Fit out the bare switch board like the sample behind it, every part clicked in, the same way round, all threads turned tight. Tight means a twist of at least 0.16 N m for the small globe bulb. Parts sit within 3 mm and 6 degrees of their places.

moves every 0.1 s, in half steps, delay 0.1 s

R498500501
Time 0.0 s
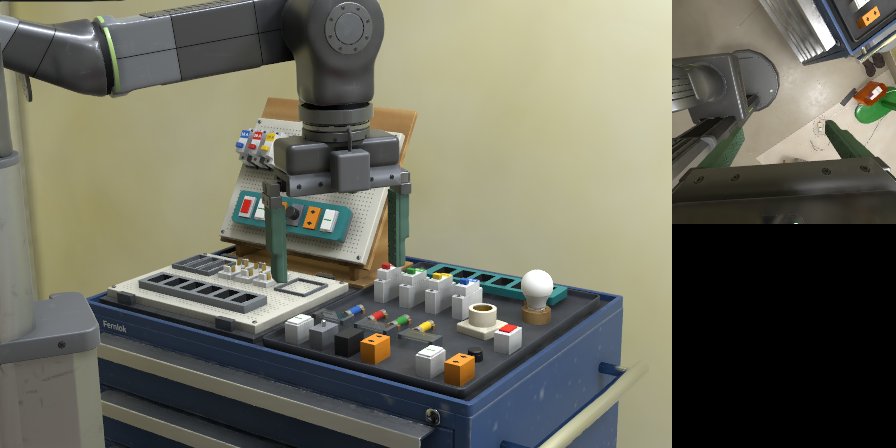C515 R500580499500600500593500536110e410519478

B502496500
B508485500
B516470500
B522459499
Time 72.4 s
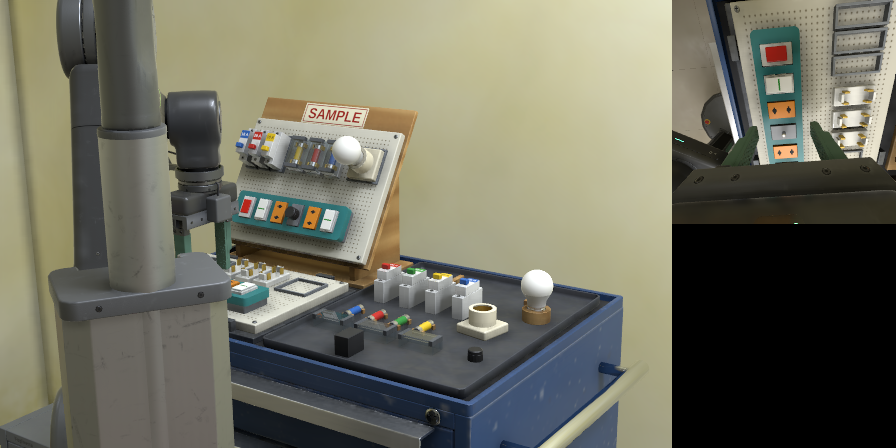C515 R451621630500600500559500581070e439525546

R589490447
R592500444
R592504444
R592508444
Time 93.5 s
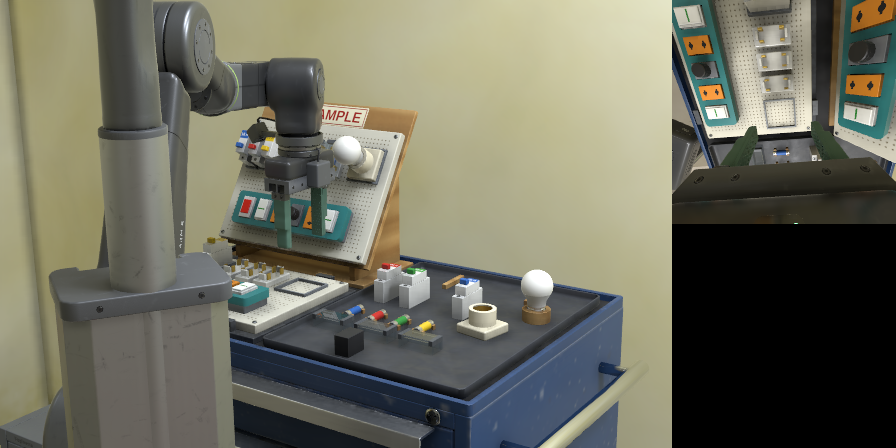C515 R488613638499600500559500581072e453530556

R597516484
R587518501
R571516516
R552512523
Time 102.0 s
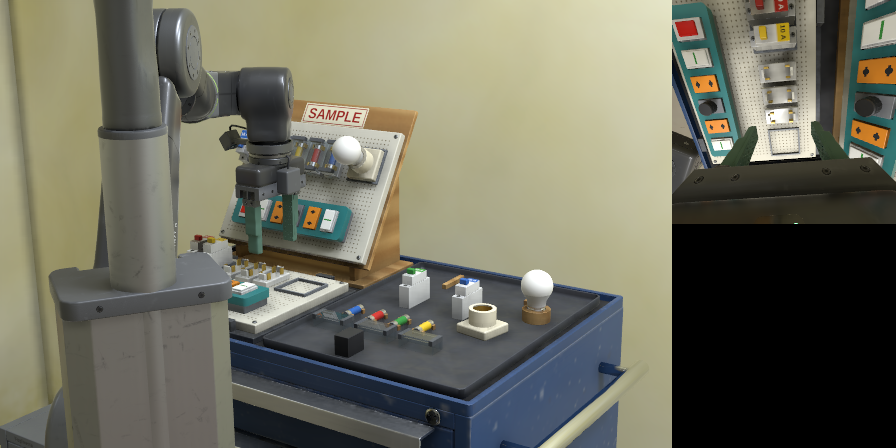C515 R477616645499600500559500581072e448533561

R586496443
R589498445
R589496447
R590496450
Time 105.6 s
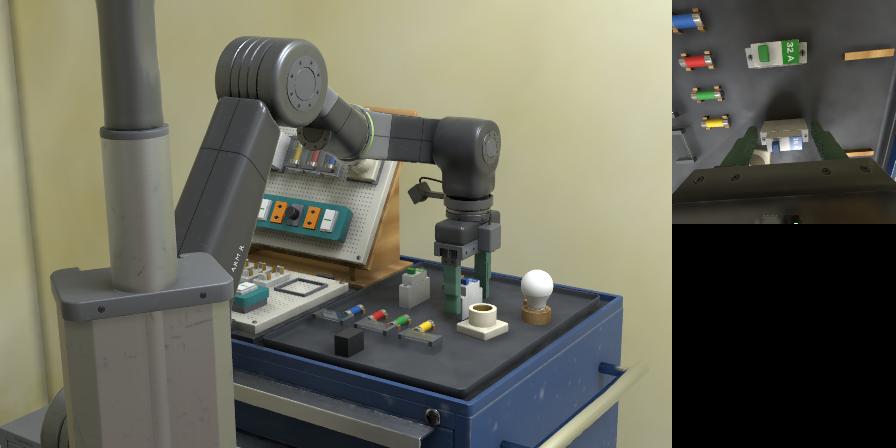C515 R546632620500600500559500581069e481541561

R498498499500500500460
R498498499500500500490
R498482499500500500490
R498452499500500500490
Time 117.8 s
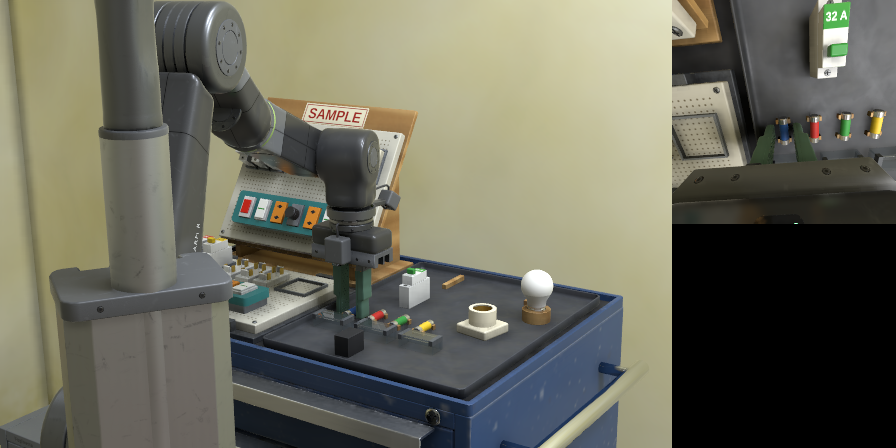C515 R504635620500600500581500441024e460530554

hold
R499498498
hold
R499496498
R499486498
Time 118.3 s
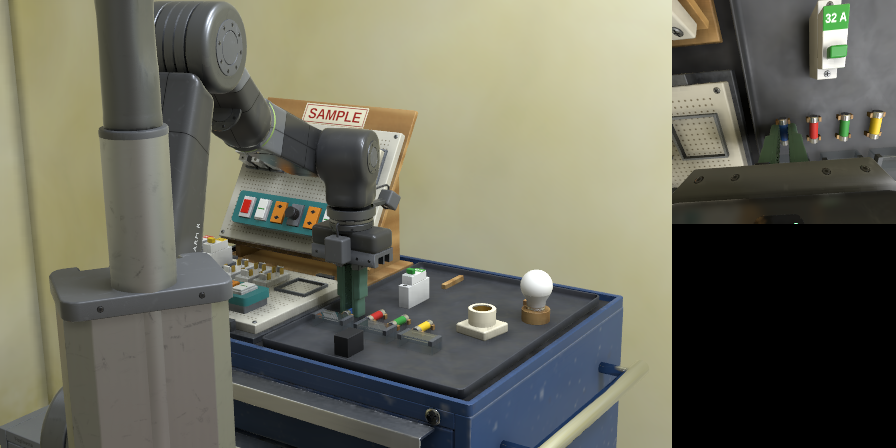C515 R504635621500600500581500441010e460530554

R498472499
R489460505
R479454514
R459462532
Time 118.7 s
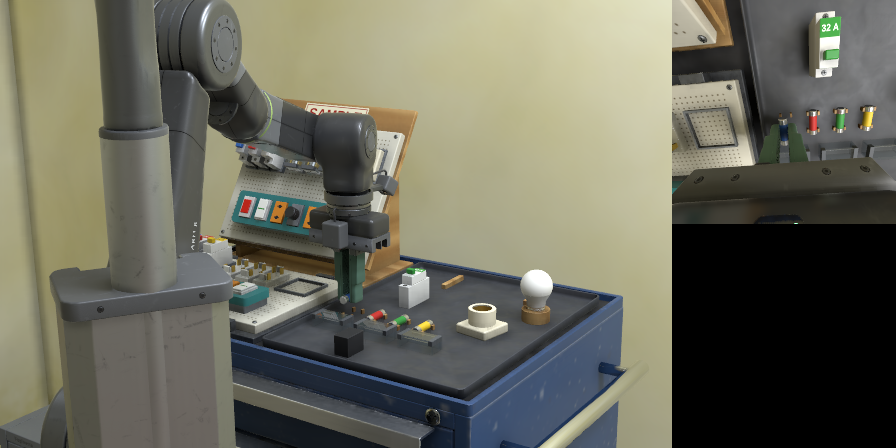C515 R503628622500600500581500441010e459529552

R440472547
R430480556
R429484557
R430486554
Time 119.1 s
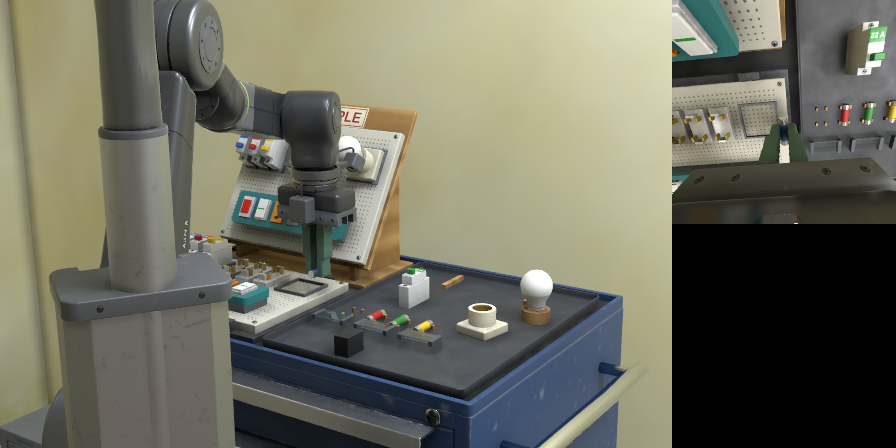C515 R490623633500600499581500441010e454530554

R433486551
R444494544
R455502533
R472510520
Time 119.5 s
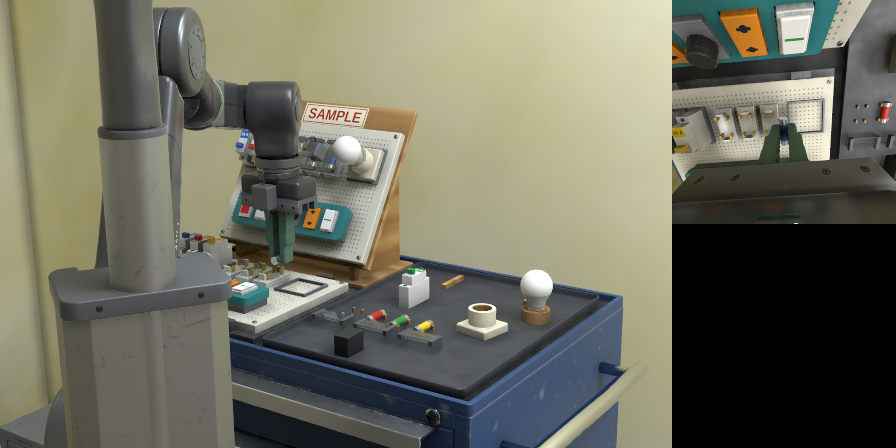C515 R477621644500600499581500441010e449532560

R484516511
R494512502
R498504499
hold
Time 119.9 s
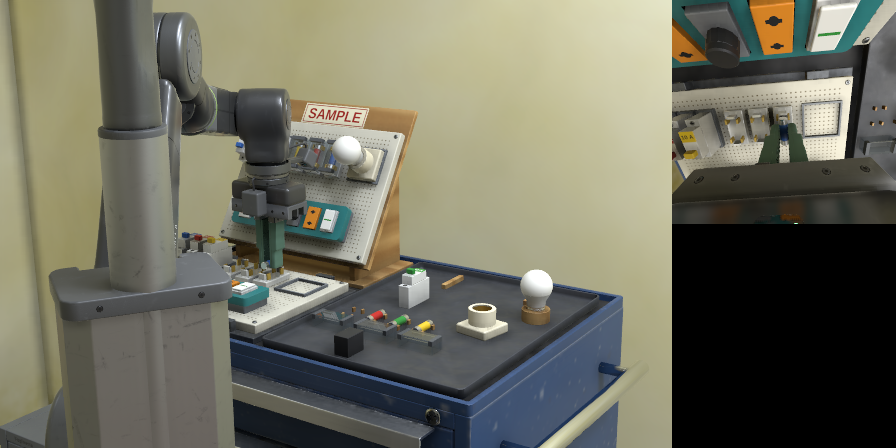C515 R474624646500600499581500441010e448534563

hold
R497500497
R497506497
R499510496
R499512496
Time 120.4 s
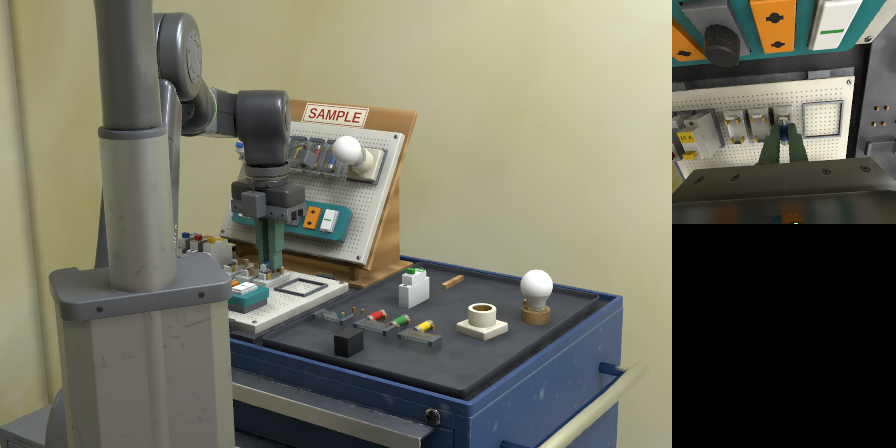C515 R473625646500600500581500441010e448534563

R499518496
R498522499
R497530497
R497534497500500500500
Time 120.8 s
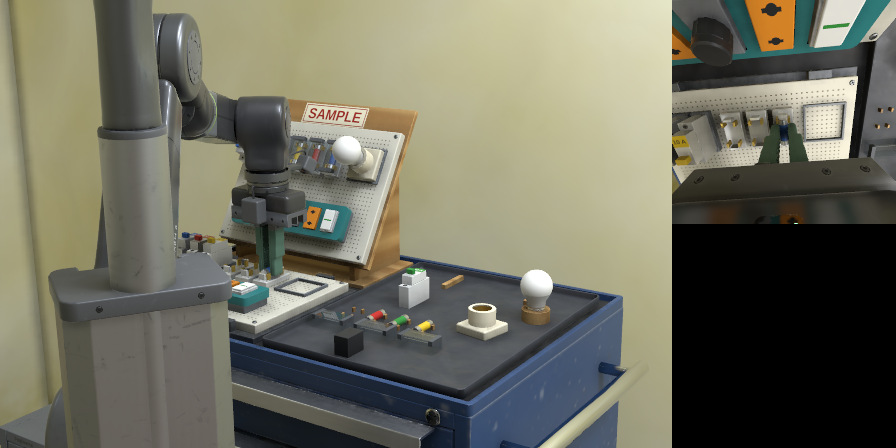C515 R473627646500600500581500441010e448534564

R497532497
R497528497
R497512497
R497498497
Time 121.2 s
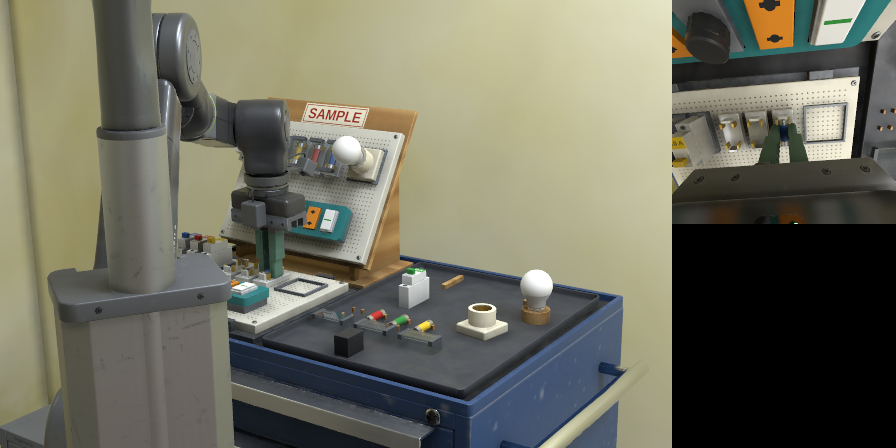C515 R473628646500600502581501441010e448534564

R497494497
hold
hold
R497494497500500500514
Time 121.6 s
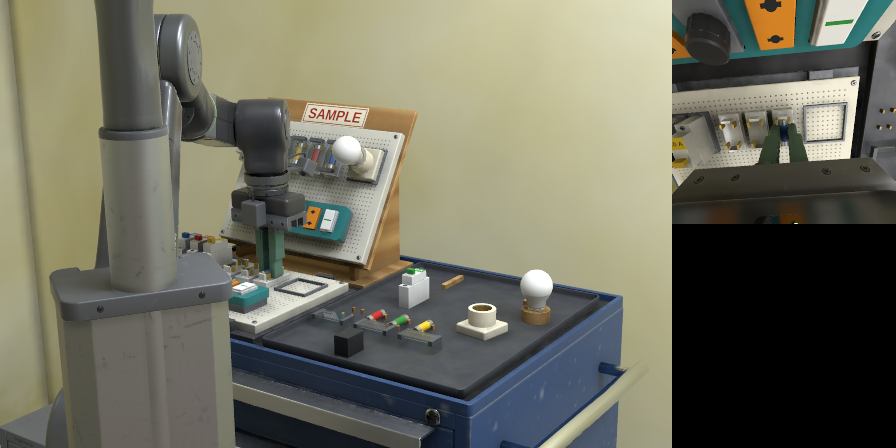C515 R473628646500600500581500441010e448534563

hold
hold
hold
R499496498
hold
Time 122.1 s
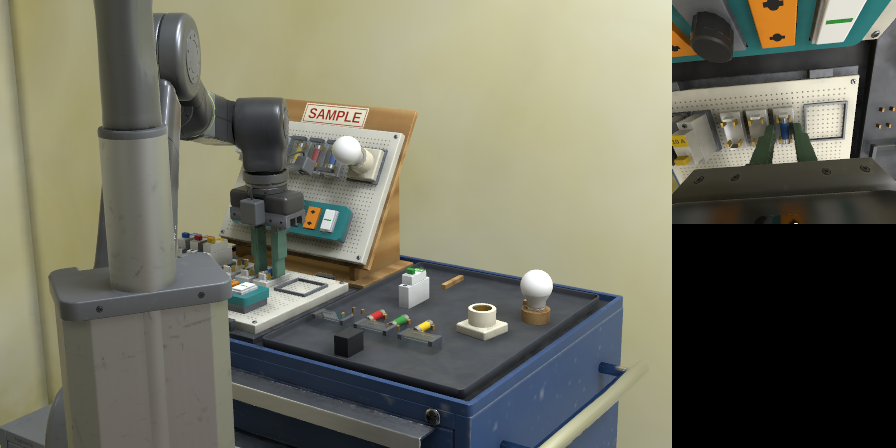C515 R473627646500600500581500441024e447534563

R503486495
R508462490
R525452477
R549462458
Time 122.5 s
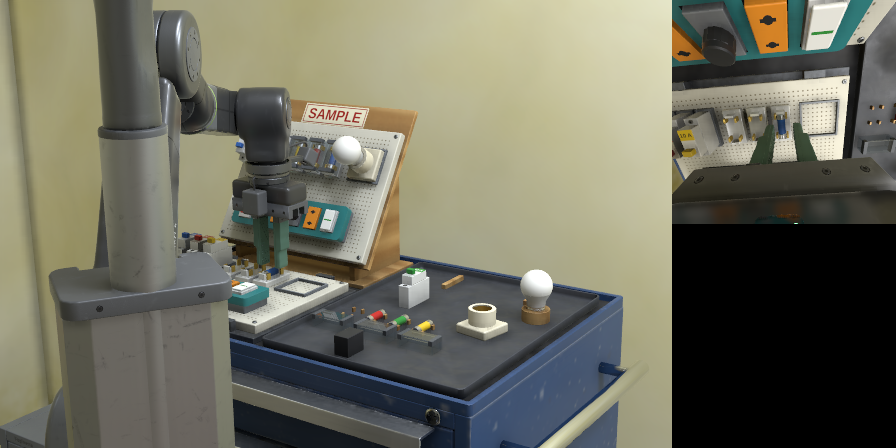C515 R475622645500600500581500441024e448533562

R566482445
R570500439
R570512439
R570516439
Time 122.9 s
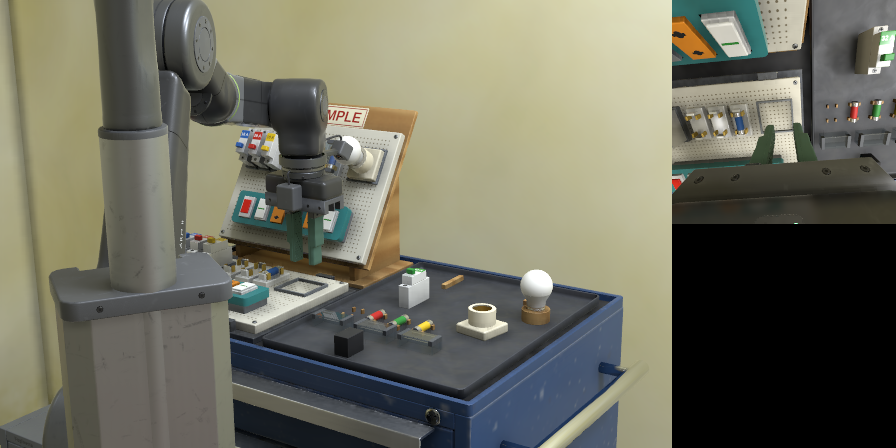C515 R489619633500600500581500441024e452530554

R570518439
R569520442
R560520448
R547520458
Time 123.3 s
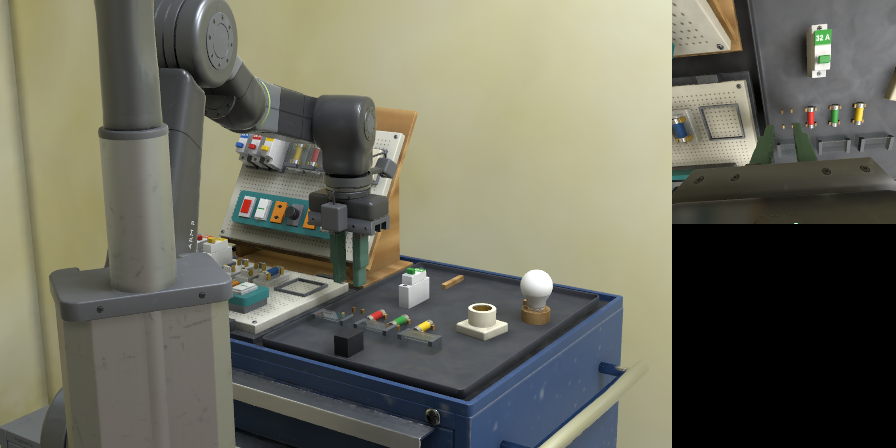C515 R505624620500600501581501441024e458528550

R533522468
R521524480
R509518489
hold
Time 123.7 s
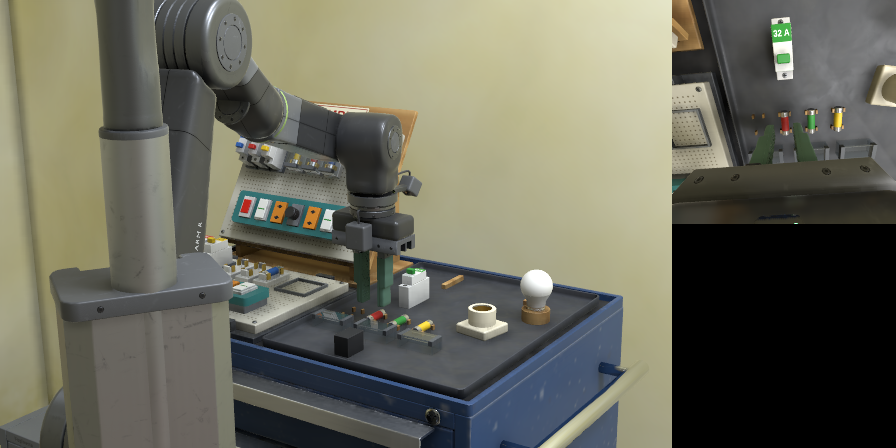C515 R512629615500600500581500441024e462528549

R499500498
hold
hold
R498512499
R496524499
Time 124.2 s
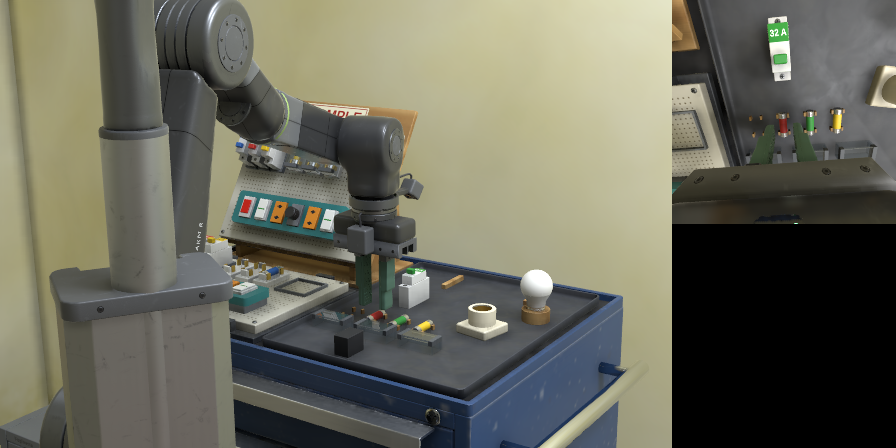C515 R512630615500600500581500441024e462529549

R498524499
R498516499
R498508499
hold
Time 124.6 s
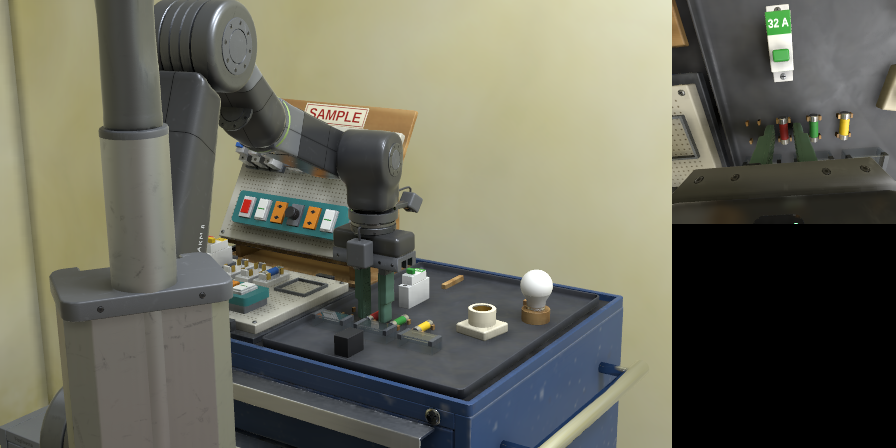C515 R512635615500600500581500441024e463530551

R499500498
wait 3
R498498499500500500476
hold
hold
R499498498
hold
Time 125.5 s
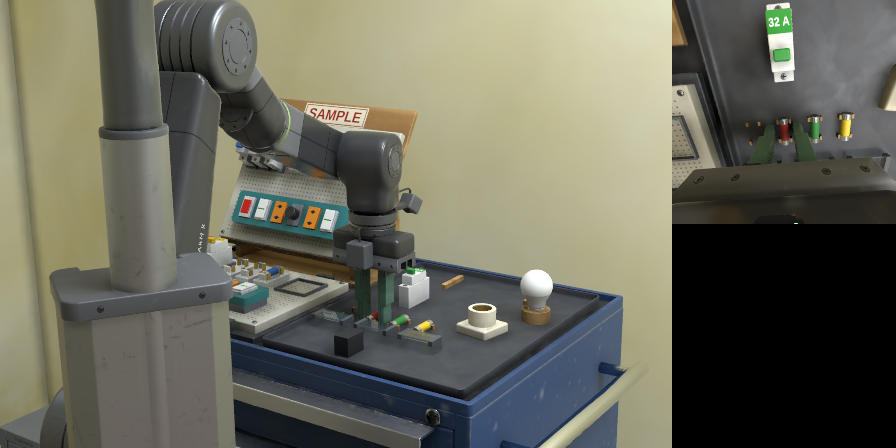C515 R512635615500600500581500441019e463530551

hold
R499492498
R499478498
R493464504
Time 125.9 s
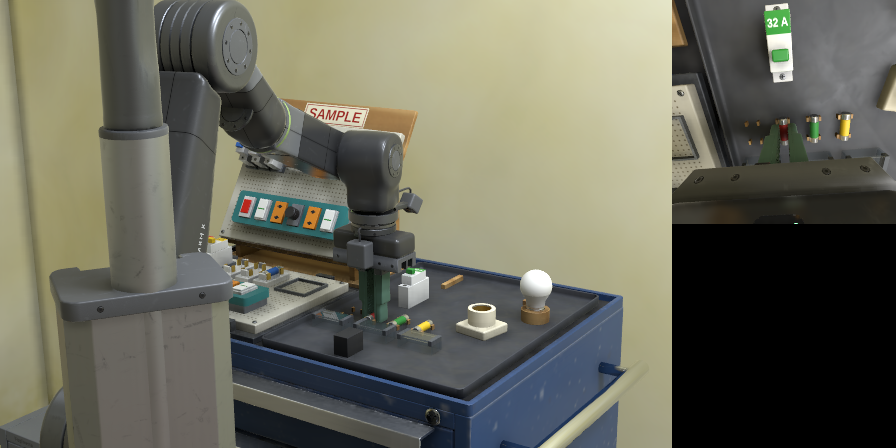C515 R512635615500600500581500441010e463530551

R478454512
R460458528
R438470548
R423482560
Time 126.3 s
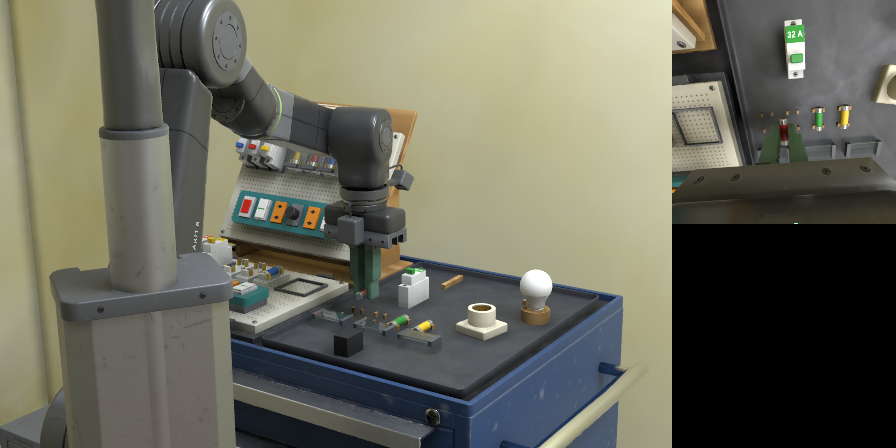C515 R508626618500600500581500441010e459528549

R417488562
R417488562
R417486562
R419488561
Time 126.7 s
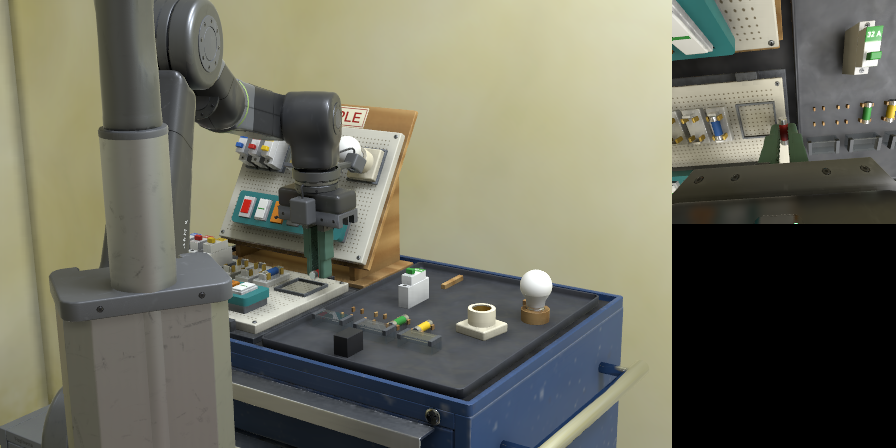C515 R490623632501600500581499441010e453530554

R419488561
R426492556
R438496546
R457506531
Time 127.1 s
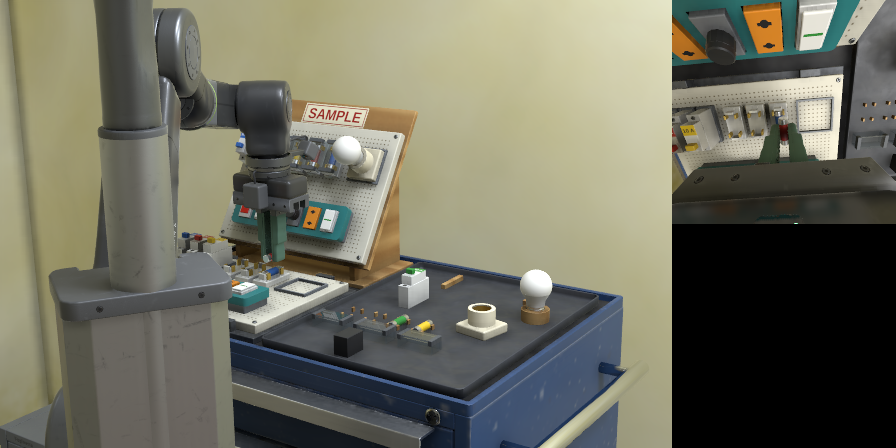C515 R473621646500600500581499441010e447533562

R474516518
R486518508
hold
hold
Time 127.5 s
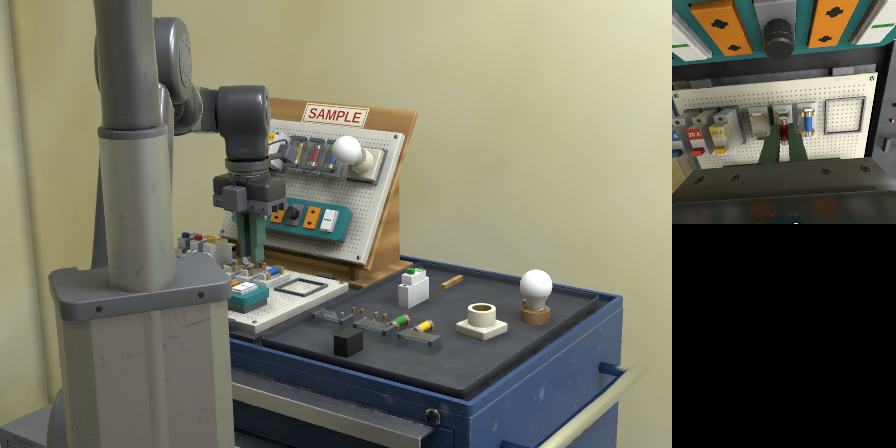C515 R466624651500600500581500441010e445536566

hold
hold
R499502498
R499506498
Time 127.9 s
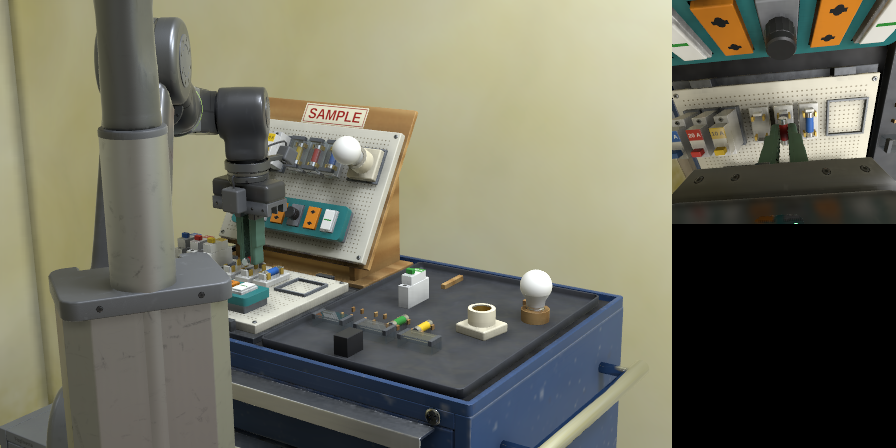C515 R466624651500600500581500441010e445535566

R499510496
R499512496
R499516498
R499520498
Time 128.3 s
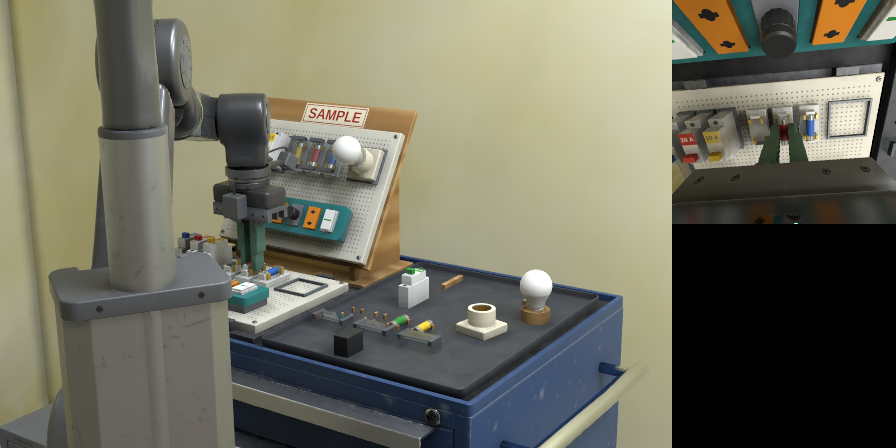C515 R466626651500600500581500441010e445536566

R499528498
R499536498
R499530498
R498528499
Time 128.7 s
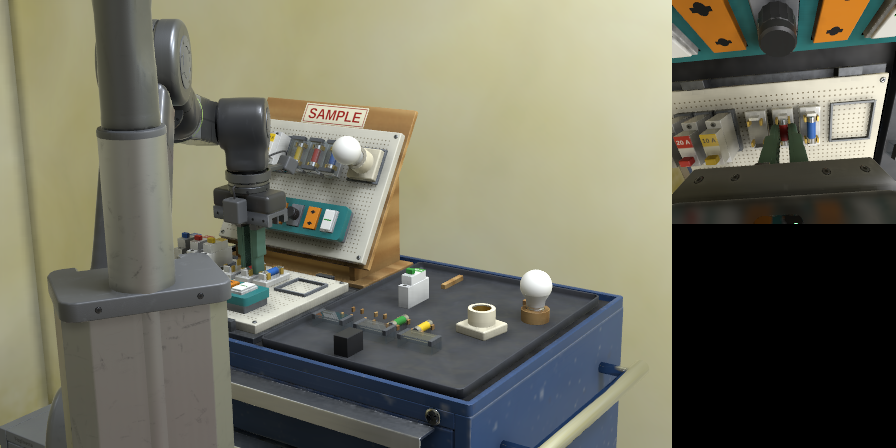C515 R466628651500600501581501441010e445536567

R498512499
R498496499
R499492498
hold
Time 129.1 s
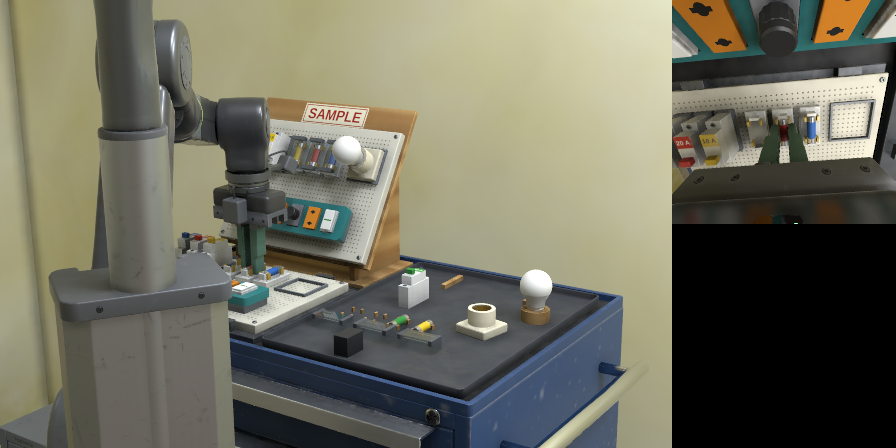C515 R466628651500600500581500441010e445536567

hold
R499492498500500500514
hold
hold
hold
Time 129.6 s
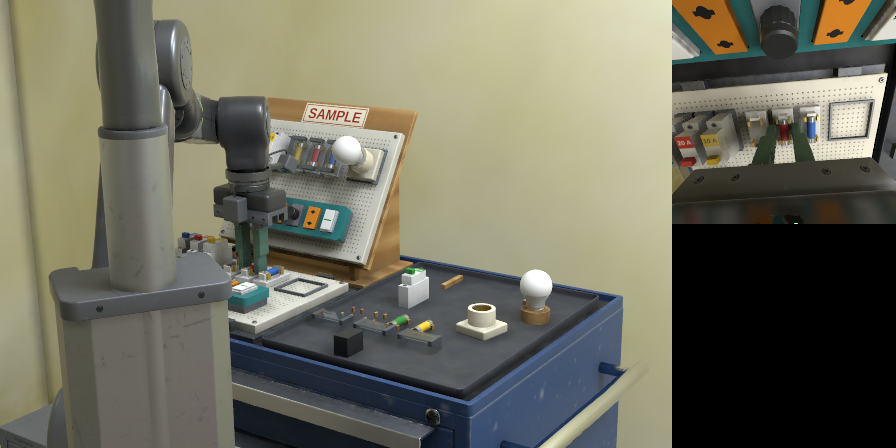C515 R466627651500600500581500441025e445536567

R502486493
R509462489
R529450476
R554462454
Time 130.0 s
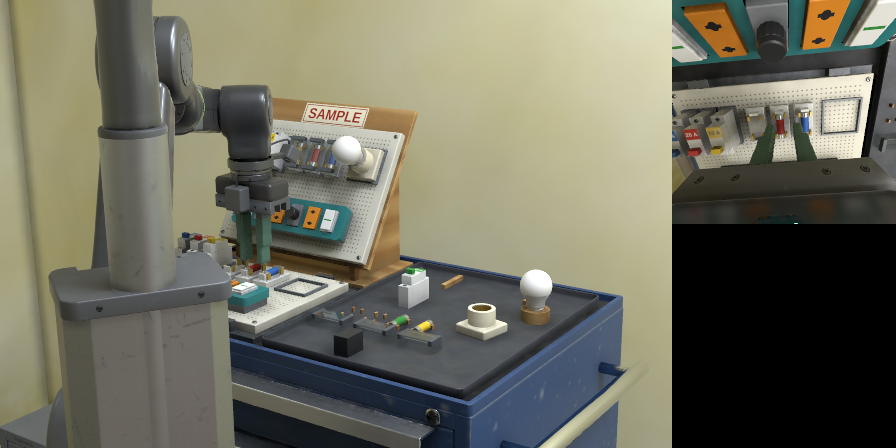C515 R468621650500600500581500441024e445535565

R570482439
R576498436
R578510437
R578516437
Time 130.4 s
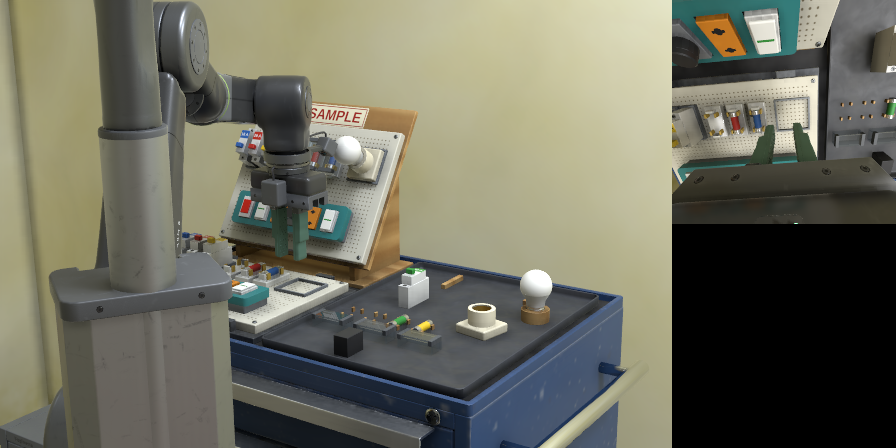C515 R484619637500600500581500441024e450531557

R576516438
R576518438
R578518437
R576518436
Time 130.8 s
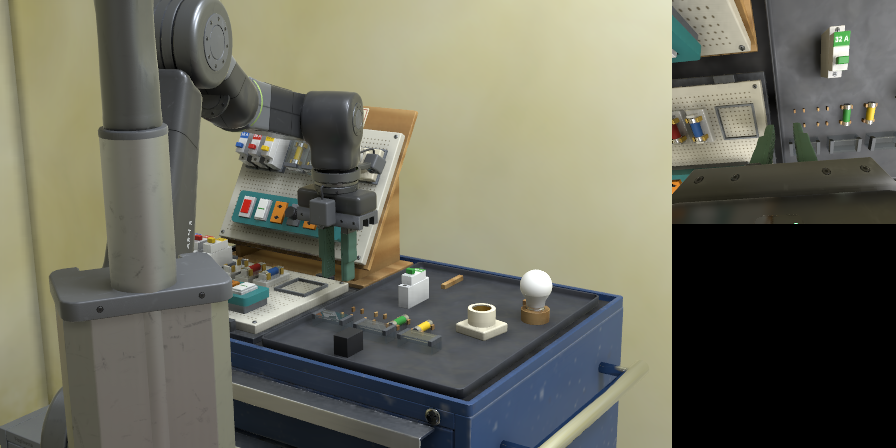C515 R499622626500600500581500441024e456529551

R574516438
R574516438
R568516444
R556514454
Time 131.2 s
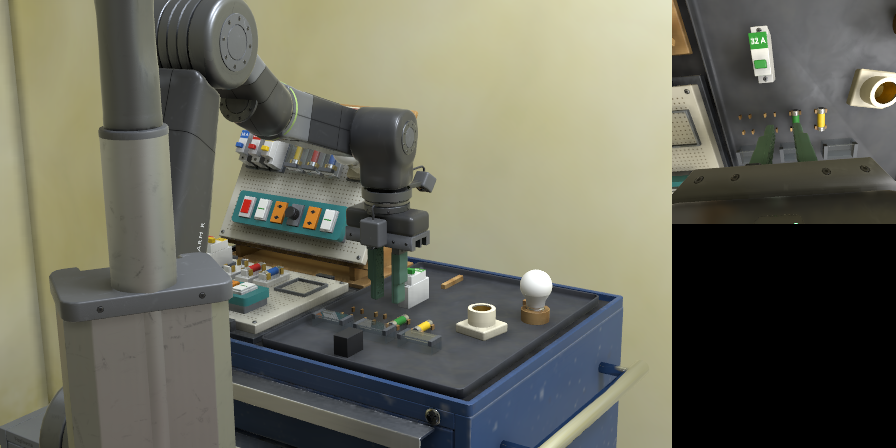C515 R519627610500600500581500441024e463528547

R542510464
R532506473
R520504482
hold
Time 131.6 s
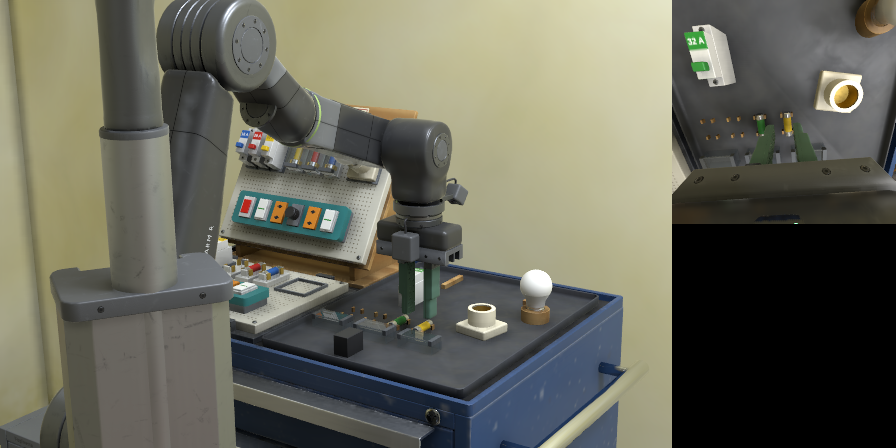C515 R528629603500600500581500441024e468529546

R499498498500500500500
hold
hold
R498514499
R498526499
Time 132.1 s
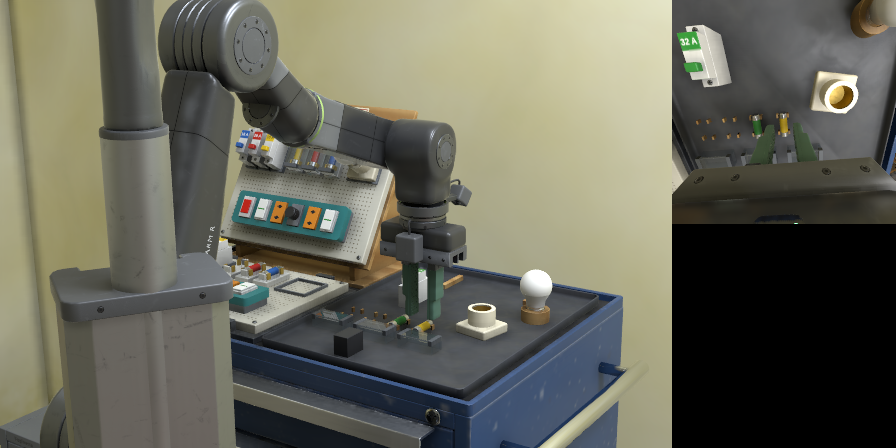C515 R528629603500600500581500441024e468529546

R498524499
R498516499
R498508499
hold
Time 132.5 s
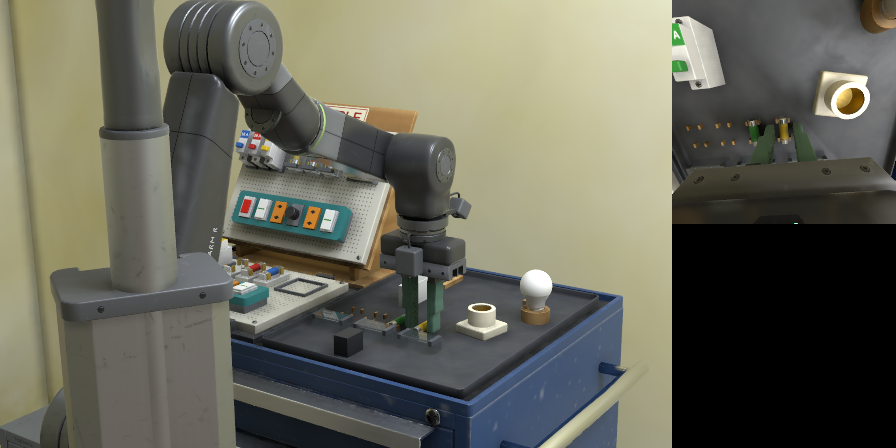C515 R528635603500600500581500441024e470530547

hold
R498498499500500500476
hold
hold
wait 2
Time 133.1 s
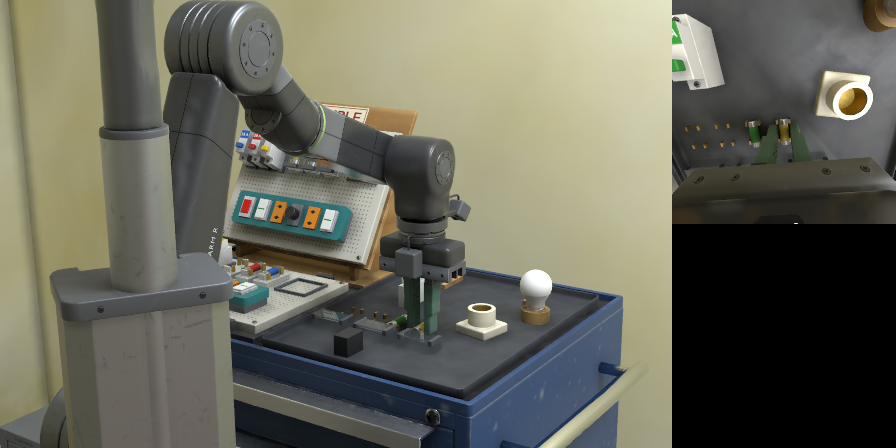C515 R528635603500600500581500441011e470530548

hold
R499496498
R499486498
R496472501
R484460511
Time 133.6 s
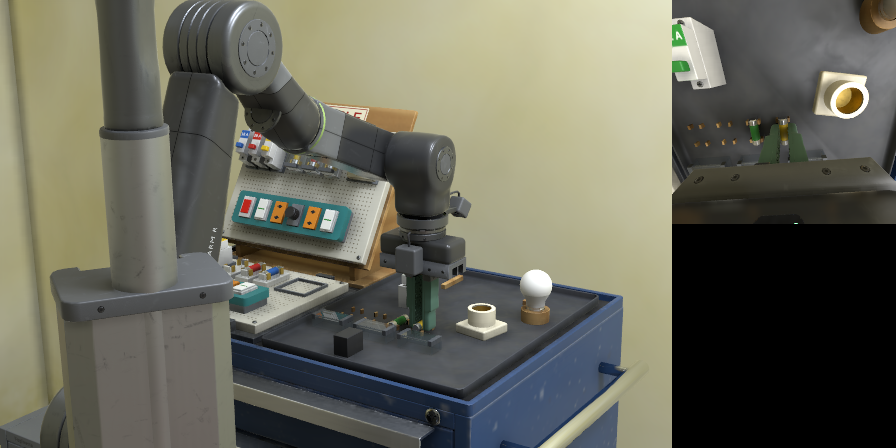C515 R528633603500600500581500441010e469530547

R467454524
R443464541
R422480557
R414490565
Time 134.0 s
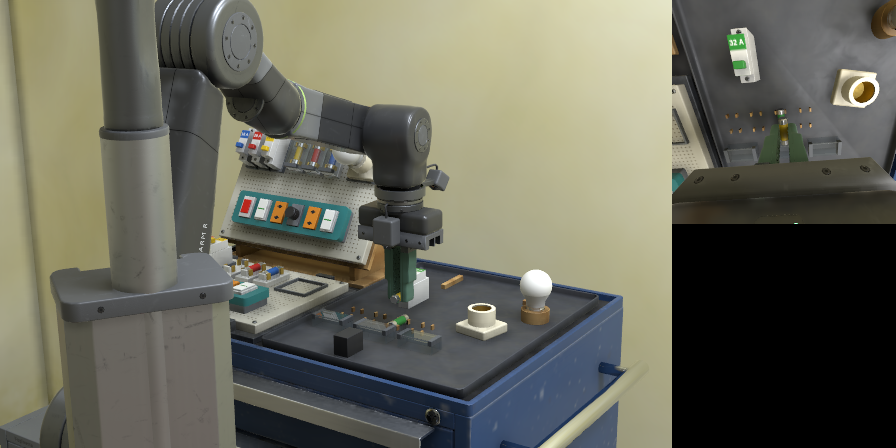C515 R519625610500600500581500441010e464528546

R413492567
R412492566
R412490566
R412490566
